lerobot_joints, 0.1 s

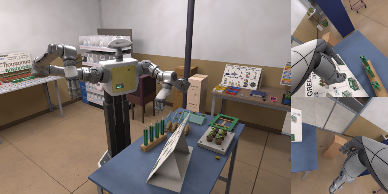R joints 56 103 -26 101 -88 83 -148, 521 -456 481, 0 0 -100, 98 -20 0, 104, tips 9 -10 133, 25 112 135, 6 113 135, -11 113 131. L joints 63 37 -40 110 72 -81 10, 632 20 292, 0 0 -100, -44 90 0, 19, tips 15 -26 134, 16 -74 135, 7 -48 80, -11 -43 70. Torso joints 751. Base. Camera 1591 -632 851, -81 46 -37, 50 86 -2
{"right_j1.pos": 56.5, "right_j2.pos": 102.9, "right_j3.pos": -26.3, "right_j4.pos": 101.1, "right_j5.pos": -88.2, "right_j6.pos": 82.9, "right_j7.pos": -148.4, "right_grip.pos": 100, "right_thumb_x.pos": 8.8, "right_thumb_y.pos": -10.0, "right_thumb_z.pos": 133.1, "right_index_x.pos": 24.9, "right_index_y.pos": 112.3, "right_index_z.pos": 134.9, "right_middle_x.pos": 6.5, "right_middle_y.pos": 112.7, "right_middle_z.pos": 135.3, "right_ring_x.pos": -11.4, "right_ring_y.pos": 113.1, "right_ring_z.pos": 131.3, "left_j1.pos": 62.8, "left_j2.pos": 36.7, "left_j3.pos": -39.8, "left_j4.pos": 109.6, "left_j5.pos": 72.3, "left_j6.pos": -81.2, "left_j7.pos": 10.2, "left_grip.pos": 18, "left_thumb_x.pos": 14.5, "left_thumb_y.pos": -26.0, "left_thumb_z.pos": 134.0, "left_index_x.pos": 16.4, "left_index_y.pos": -74.2, "left_index_z.pos": 135.4, "left_middle_x.pos": 6.8, "left_middle_y.pos": -47.6, "left_middle_z.pos": 79.7, "left_ring_x.pos": -10.9, "left_ring_y.pos": -43.3, "left_ring_z.pos": 70.4, "t1.pos": 751.3, "forward.pos": 0.0, "left.pos": 0.0, "turn_left.pos": 0.0}

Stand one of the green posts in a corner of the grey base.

{"right_j1.pos": 56.5, "right_j2.pos": 102.9, "right_j3.pos": -26.3, "right_j4.pos": 101.1, "right_j5.pos": -88.2, "right_j6.pos": 82.9, "right_j7.pos": -148.3, "right_grip.pos": 100, "right_thumb_x.pos": 8.8, "right_thumb_y.pos": -9.9, "right_thumb_z.pos": 133.1, "right_index_x.pos": 24.9, "right_index_y.pos": 112.2, "right_index_z.pos": 134.9, "right_middle_x.pos": 6.5, "right_middle_y.pos": 112.7, "right_middle_z.pos": 135.4, "right_ring_x.pos": -11.4, "right_ring_y.pos": 113.0, "right_ring_z.pos": 131.4, "left_j1.pos": 62.9, "left_j2.pos": 31.2, "left_j3.pos": -43.8, "left_j4.pos": 109.3, "left_j5.pos": 70.5, "left_j6.pos": -79.5, "left_j7.pos": 8.3, "left_grip.pos": 18, "left_thumb_x.pos": 14.4, "left_thumb_y.pos": -26.2, "left_thumb_z.pos": 133.9, "left_index_x.pos": 16.4, "left_index_y.pos": -75.2, "left_index_z.pos": 135.4, "left_middle_x.pos": 6.8, "left_middle_y.pos": -46.6, "left_middle_z.pos": 80.7, "left_ring_x.pos": -10.9, "left_ring_y.pos": -43.9, "left_ring_z.pos": 71.1, "t1.pos": 751.3, "forward.pos": 0.0, "left.pos": 0.0, "turn_left.pos": 0.0}
